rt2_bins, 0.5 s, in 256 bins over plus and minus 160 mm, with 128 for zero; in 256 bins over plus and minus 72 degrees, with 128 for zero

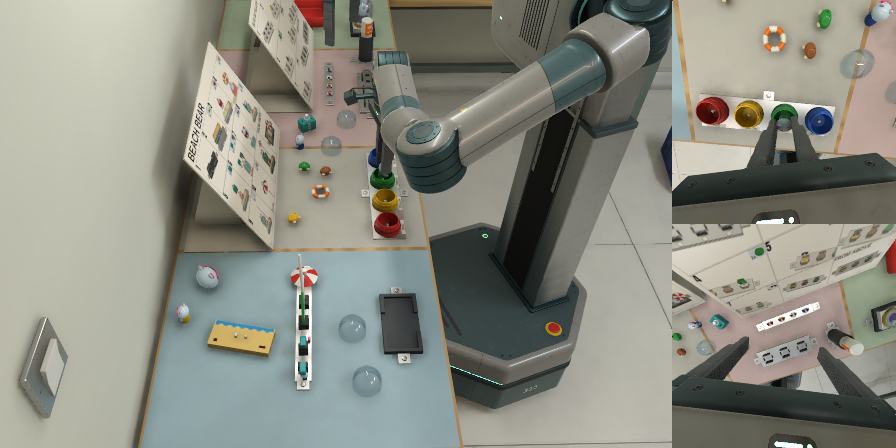R 352 -439 186, 0 0 -100, -75 -66 -1, 128. L 404 -32 62, 0 0 -100, -9 -100 0, 26. Base. Camera 928 1011 1061, -25 -65 -72, -93 36 1

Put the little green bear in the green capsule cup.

0 128 128 128 128 128 128 0 128 128 118 128 128 128 214 128 128 128
